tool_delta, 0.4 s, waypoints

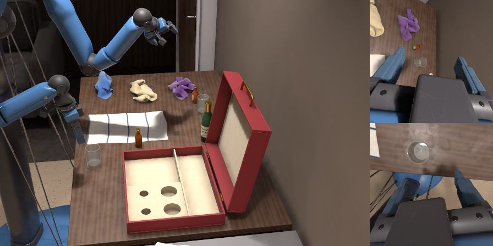R -393 991 1493, 19 98 8, 41 -1 -91, 82. L -74 763 1926, 37 62 69, 86 -51 -1, 94. Base. Camera 1172, 1 53 85, 100 -1 0

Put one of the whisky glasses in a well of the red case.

R498488502501500500497 L500499500 B500499500
